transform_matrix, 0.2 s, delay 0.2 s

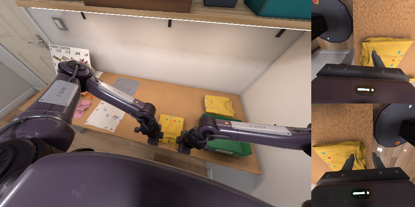R 323 -71 72, 11 19 -98, -99 1 -11, 54. L 322 55 72, 11 -18 -98, 99 1 11, 54. Base. Camera 127 19 713, 57 15 -81, 26 -97 0
right matrix: 0.009 -0.993 0.114 0.323 -0.983 0.013 0.186 -0.071 -0.186 -0.114 -0.976 0.072; gripper: 0.054
left matrix: 0.008 0.994 0.110 0.322 0.983 0.013 -0.185 0.055 -0.185 0.109 -0.977 0.072; gripper: 0.054
base: 0.000 0.000 0.000

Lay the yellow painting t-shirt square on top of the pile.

right matrix: 0.016 -0.990 0.141 0.328 -0.985 0.009 0.173 -0.072 -0.173 -0.142 -0.975 0.074
left matrix: 0.014 0.991 0.135 0.327 0.985 0.009 -0.173 0.055 -0.173 0.136 -0.976 0.074
